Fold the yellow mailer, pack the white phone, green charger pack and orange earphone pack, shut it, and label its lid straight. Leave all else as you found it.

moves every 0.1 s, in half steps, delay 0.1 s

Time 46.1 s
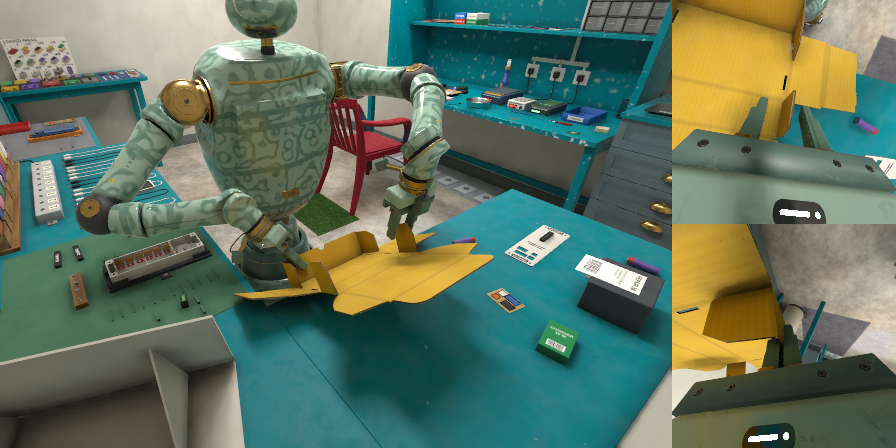C532 R479642431569572492450555567003e369601425 L534620429486597518580500560044e549551489

L498510501503500501500e495512496
hold
hold
hold
hold
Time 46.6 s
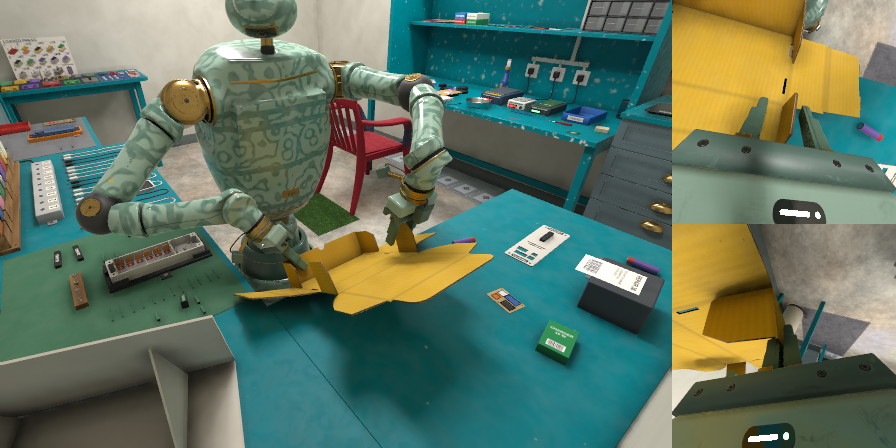C532 R479642431569572492450555567003e369601425 L534622429485597520580500560044e548552489

L502498499
hold
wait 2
L500500500500500500460
L500500500500500500460
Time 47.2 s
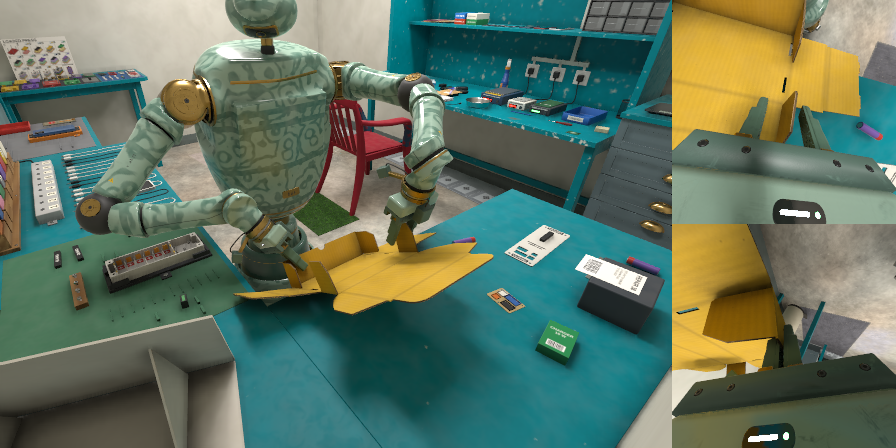C532 R479642431569572492450555567003e369601425 L534622429485597519580500560044e548552489

L500500500500500500460
L500500500500500500489
hold
hold
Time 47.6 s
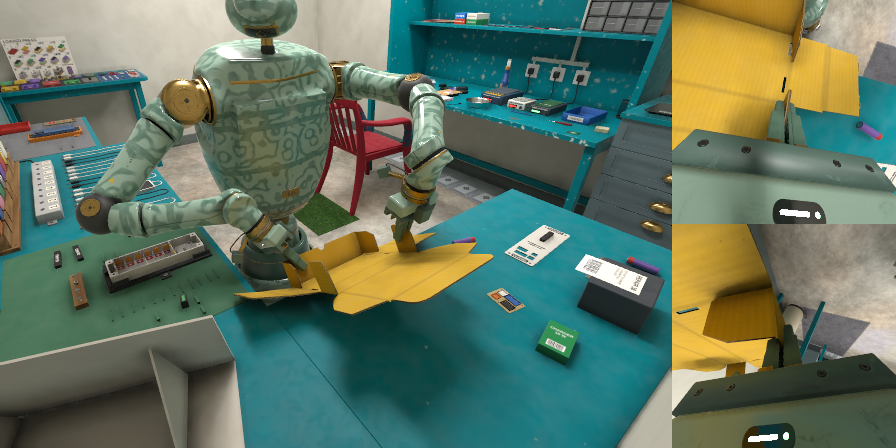C532 R479642431569572492450555567003e369600425 L535622429486597520580500560002e548552489

R502502499504500502500 L499500498496500498500
R502500499507500505500 L497504499489500493500
R501498497511500507500 L498510501481500488500
R501496497514500508500 L500514500478498485500
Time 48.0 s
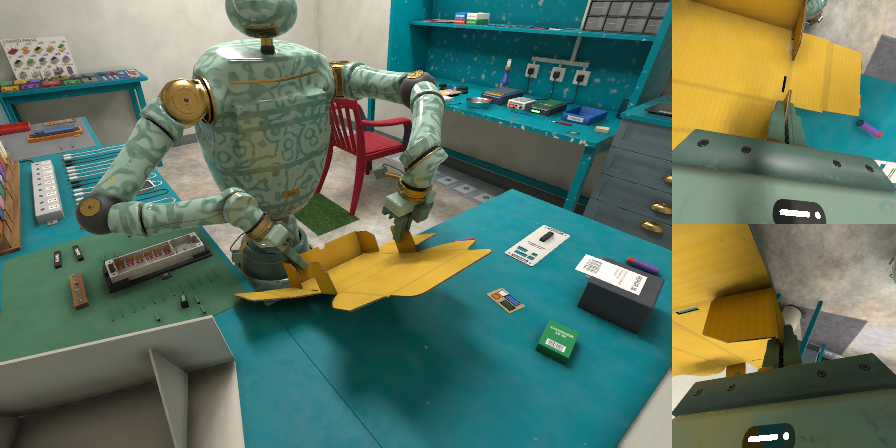C532 R479642431566575496448550569003e370599424 L534623429492599512580499560002e551550492

R502494496515502510500 L500516500475500480500
R502494496516502512500 L500518500471500478500
R502492496519502512500 L499522503468500477500
R502492496520502514500 L499526503467500475500
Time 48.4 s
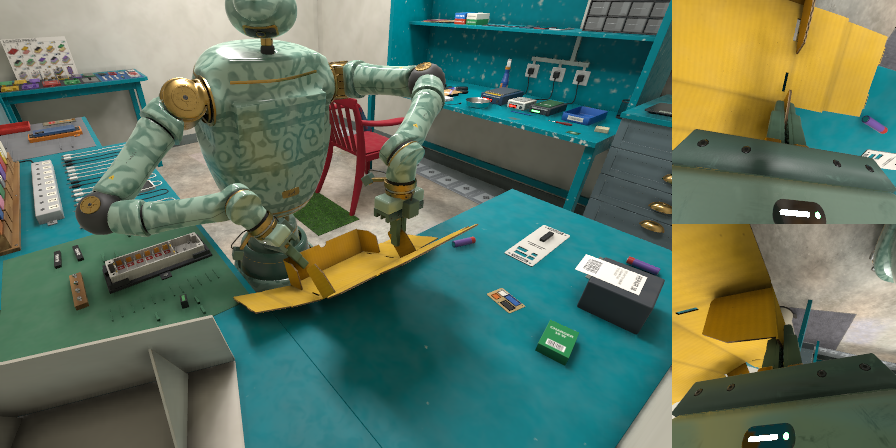C532 R479640431559580505444537574003e374597420 L534627430508599490579500561002e557547497

R504492495520502514500 L499528503467500475500
R504494495517502513500 L499530505467500475500
R504494495517502513500 L499530505467500475500
R506494494517502513500 L499530505470500476500
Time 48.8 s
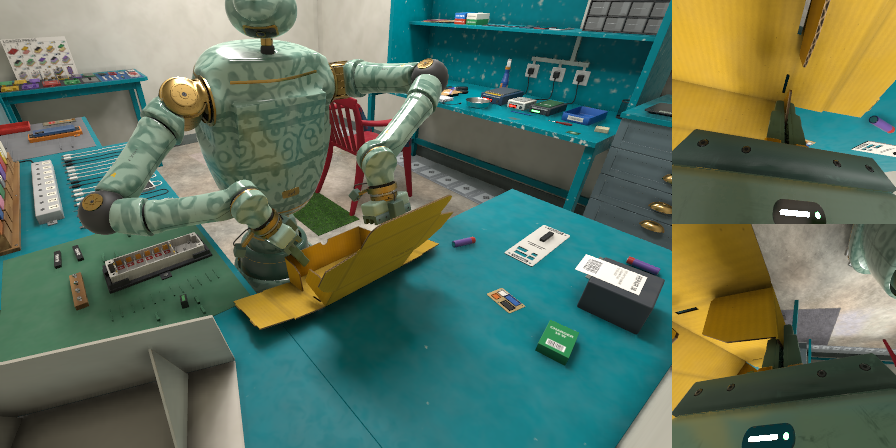C532 R480637430551585517441520578003e379594416 L533632431527590465579500561002e558546498

R506496494517502513500 L499530505474500478500
R504496495513502511500 L497530506477500481500
R505498497512502509500 L497526506479500484500e501554497
R505500497511502507500 L499522505482500485500e508566507
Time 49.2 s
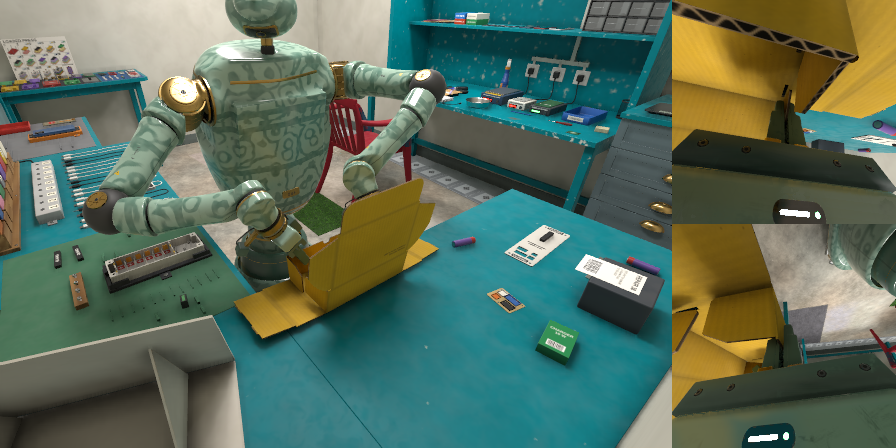C532 R480636429543586527439505579003e384592413 L532638432540575447579500561002e557554496

R505500497507502505500 L498518504488500491500e507554508
L499510503
L499508503499500498500
hold
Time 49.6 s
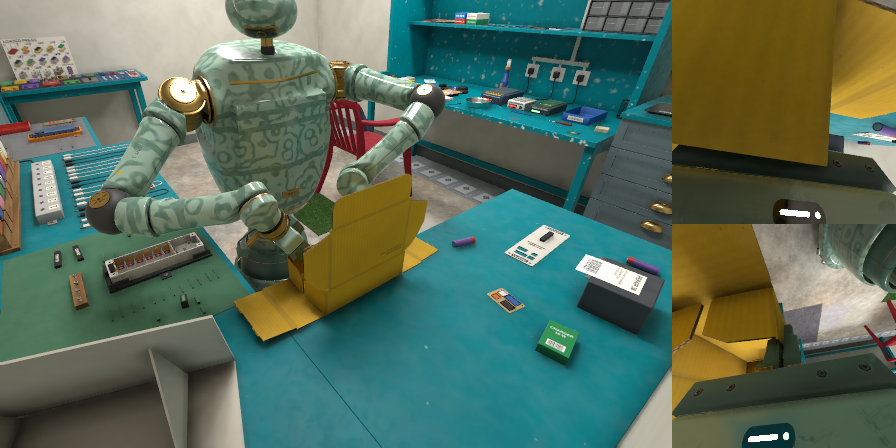C532 R480635429541586530439502579003e385592412 L532639432543570444579500561002e558560497

R503504501501502502500
hold
hold
R491474492500502500540 L499510503497500499500e502518503
R476446482501504502540 L499510503495500496500e503526505
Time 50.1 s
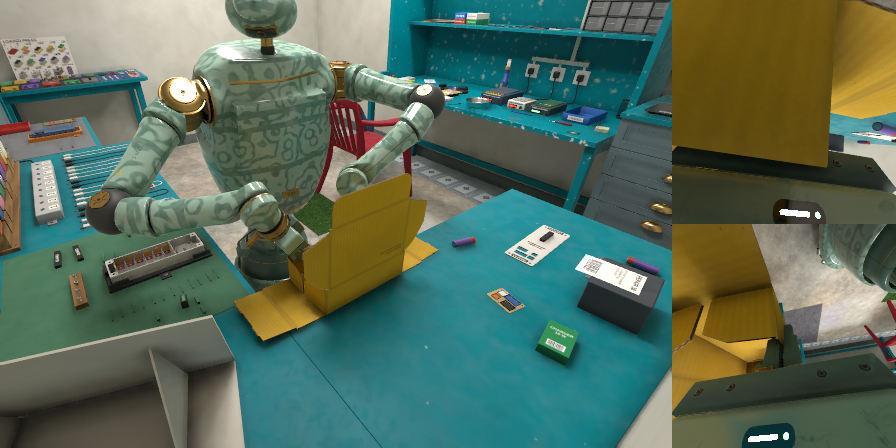C532 R480634428541586530439501580014e384591412 L532639432543570443579501561002e558561498

R465428476503506501540 Le500524504
R462430478505512501513 L503510501498500497500
R457440481514532504500 L505512501497500502500
R450452485522550506500 L505512501494500506500e512524516
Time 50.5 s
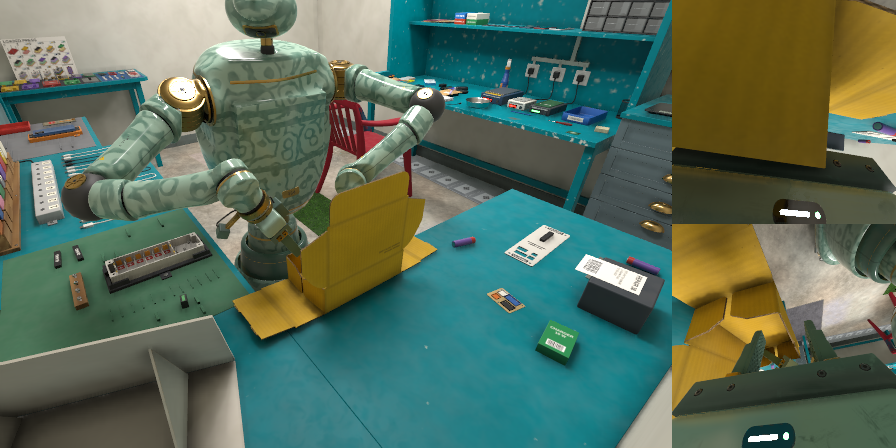C532 R471619423543586528451496587055e375580411 L532639432542569442580502560002e559562499

R447460489526558508500 L505510501493498504500e514532520
R450464490526560508500 L505510501493498504500e511532519
R449464488526560508500 L505510501493500504500e512530521
R449466488527560507500 L505510501493500504500e511528519
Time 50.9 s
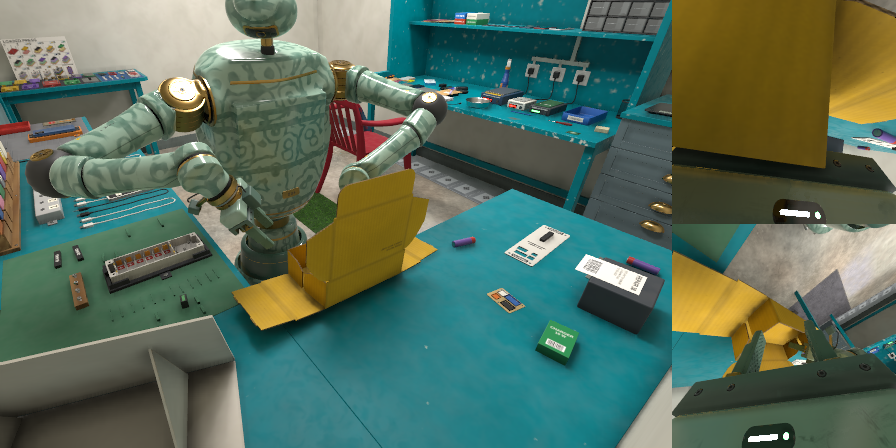C532 R459610421550584523495476597055e359569416 L532639432539569439579509560002e562567504

R452468481527560507500 L505510501493498504500
R456474472526560508500 L505510501494498506500
R463482452527558507500 L505510501492498507500
R470492432527558507500 L505510501491500508500
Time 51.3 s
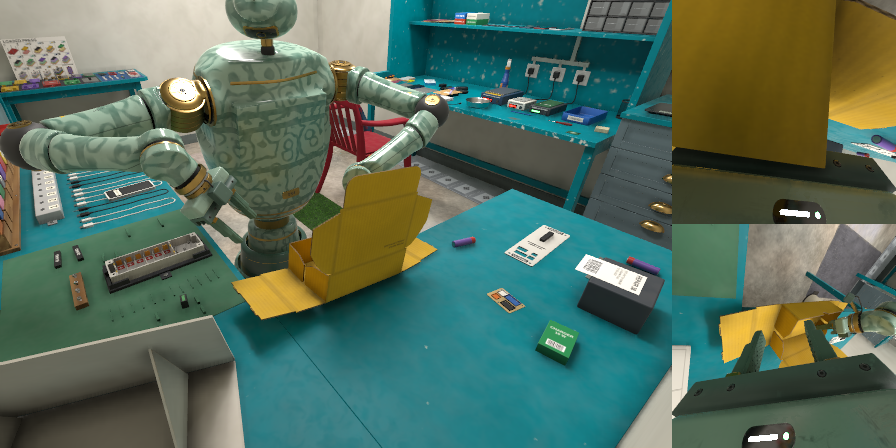C532 R449605414554582516540458582055e349559424 L532639433535568436578516560002e565569507

R476500415527560507500 L505510501492500509500
R481506403528560505500 L506510503490498510500
R483508399528558505500 L506510503490498510500
R483508406525554507500 L505510501492500509500
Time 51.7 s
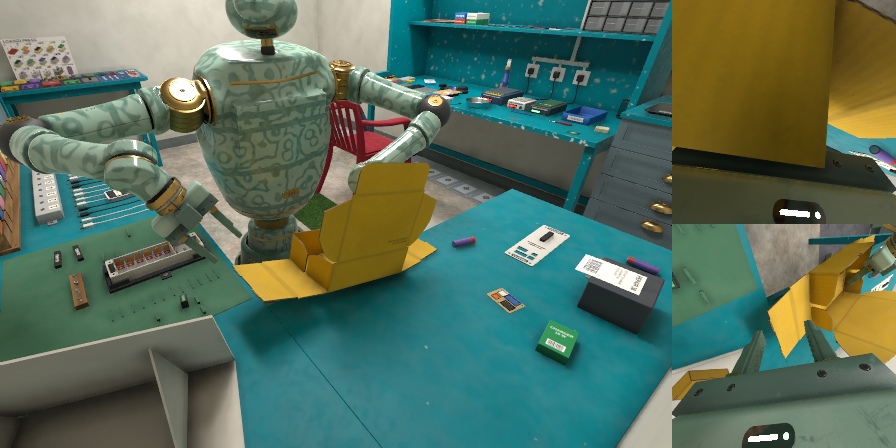C532 R444606393556582509571446545055e350560423 L533639433529566431577527558002e567571512

R489504442515534505500 L505510501494500506500
R498502480504512502500
hold
hold
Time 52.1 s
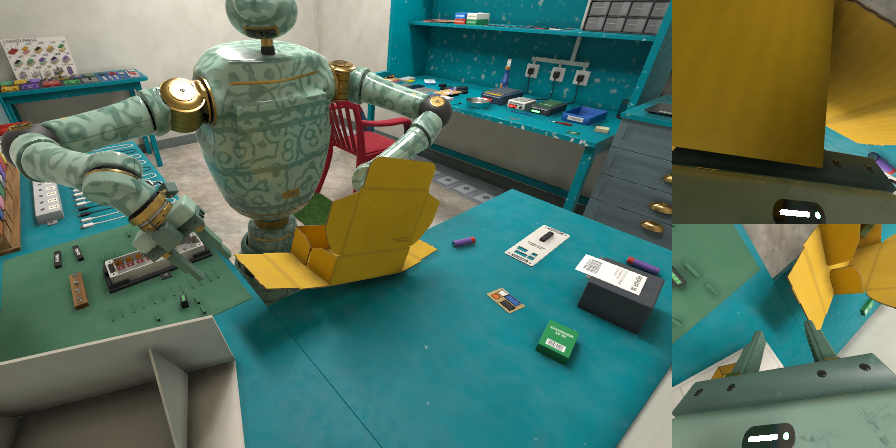C532 R443606386555583506579446529055e351562422 L533639433526565429576531557002e568571514

hold
hold
R504536479500500488500 L504510500497498499500
R509572460500502479500 L504510500497498502500
R521580465501504478500 L504510500497498502500
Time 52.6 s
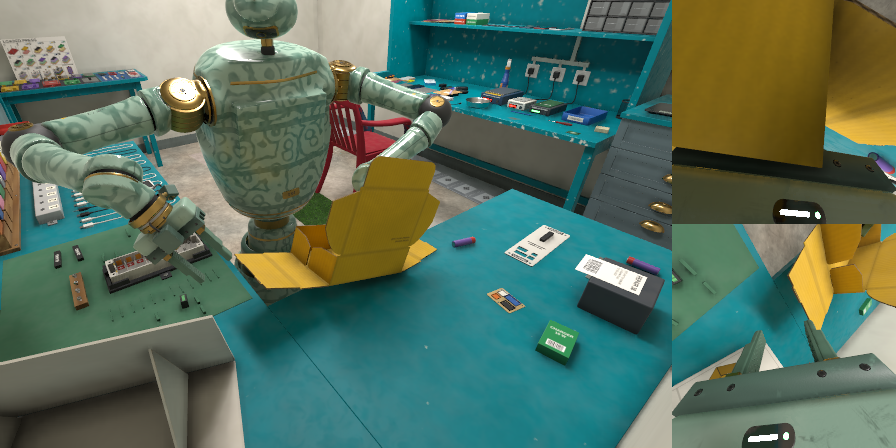C532 R444612383560580506575441529055e352564421 L533639433526565429576533557002e569571514

R537570483501504481500
R551552508498504485500 L504510500497498499500
R559538526500504488500
R560520532501502490500
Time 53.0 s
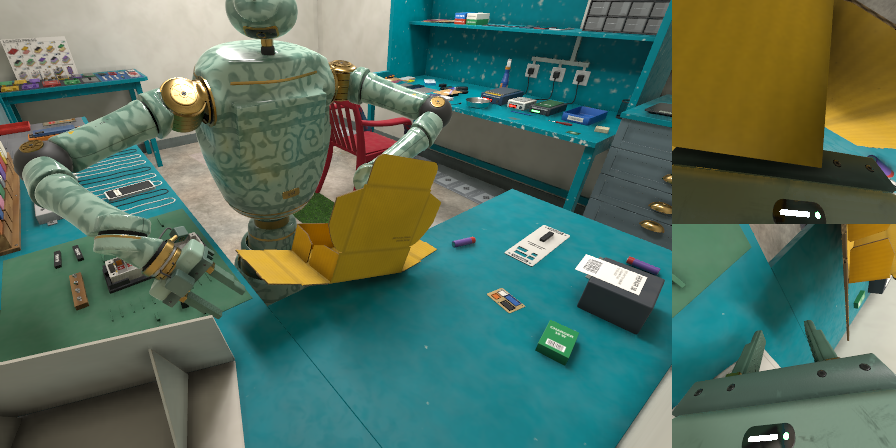C532 R453625382570571505568432527055e356572419 L533639433525565428575535557002e569572515

R556506532503500489500 L504510500501498497500
R547490528504498486500 L502510499501498495500
R536478523504496486500 L502508499502498492500e492500486
R533486518510490485500 L501508497509498483500
